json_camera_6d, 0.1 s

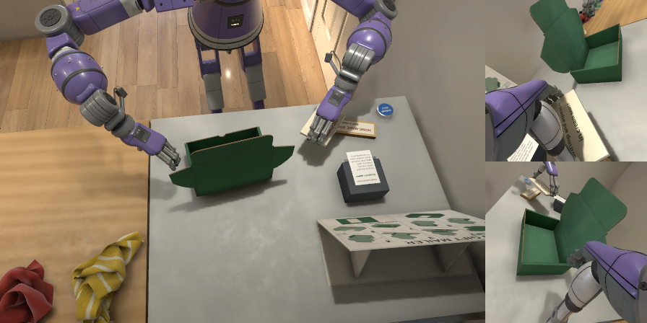R -244 -22 999, -1 45 89, 94 30 -14, 96, tips 15 -12 123, 21 106 124, 4 106 125, -12 107 121. L 248 -120 1079, 1 46 89, 55 -74 38, 96, tips 15 24 117, 22 -116 119, 4 -116 121, -12 -116 116. Base. Camera 1030, -1 -46 -89
{"right": {"position": [-0.244, -0.022, 0.999], "rotation": [0.333, -0.839, 0.430, 0.943, 0.300, -0.145], "gripper": 0.096, "thumb": [0.015, -0.012, 0.123], "index": [0.021, 0.106, 0.124], "middle": [0.004, 0.106, 0.125], "ring": [-0.012, 0.107, 0.121]}, "left": {"position": [0.248, -0.120, 1.079], "rotation": [-0.832, -0.487, 0.265, 0.555, -0.741, 0.378], "gripper": 0.096, "thumb": [0.015, 0.024, 0.117], "index": [0.022, -0.116, 0.119], "middle": [0.004, -0.116, 0.121], "ring": [-0.012, -0.116, 0.116]}, "base": [0.000, 0.000, 0.000]}

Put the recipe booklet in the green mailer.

{"right": {"position": [-0.244, -0.022, 0.999], "rotation": [0.333, -0.839, 0.430, 0.943, 0.300, -0.145], "gripper": 0.096, "thumb": [0.015, -0.012, 0.123], "index": [0.021, 0.105, 0.124], "middle": [0.004, 0.106, 0.125], "ring": [-0.012, 0.106, 0.121]}, "left": {"position": [0.196, -0.117, 1.080], "rotation": [-0.754, -0.584, 0.302, 0.657, -0.672, 0.342], "gripper": 0.096, "thumb": [0.012, 0.014, 0.120], "index": [0.021, -0.103, 0.124], "middle": [0.004, -0.108, 0.123], "ring": [-0.012, -0.110, 0.118]}, "base": [0.000, 0.000, 0.000]}
